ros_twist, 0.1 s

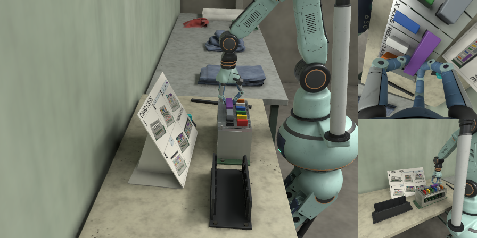R 301 15 1005, -4 1 -100, 100 0 -4, 17, tips 0 -24 144, 4 12 139, -5 12 139. Base. Camera 378 1618 1668, 7 -90 -42, -100 -8 1

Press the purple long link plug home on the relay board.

twist: {linear: {x: 0.000, y: 0.000, z: 0.047}, angular: {x: 0.00, y: 0.00, z: 0.00}}
gripper: {position: 0.039}
thumb: {thumb_x: 0.000, thumb_y: 0.000, thumb_z: 0.000}
index: {index_x: 0.000, index_y: 0.000, index_z: 0.000}
middle: {middle_x: 0.000, middle_y: 0.000, middle_z: 0.000}
cmd_vel: {linear: {x: 0.000, y: 0.000}, angular: {z: 0.00}}
